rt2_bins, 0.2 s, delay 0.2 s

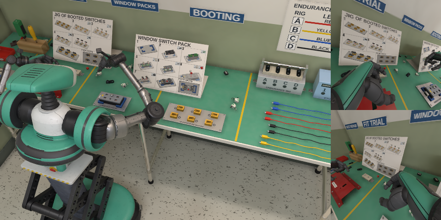R 532 37 169, -23 62 -75, 94 35 0, 13, tips 15 27 125, 15 67 125, 7 44 74, -10 40 66, -22 39 59. L 481 322 142, 0 -83 -56, -100 -1 0, 41, tips 15 -8 124, 15 -85 126, 6 -43 74, -10 -40 66, -21 -39 60. Base. Camera -590 -852 1338, 60 27 -75, 35 -93 -6

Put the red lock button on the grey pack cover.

0 128 128 128 128 128 128 219 128 128 128 128 128 128 128 128 128 128 128 128 128 128 128 128 128 128 128 128 128 146 128 128 128 128 128 128 128 128 128 128 128 128 128 128 128 132 166 128
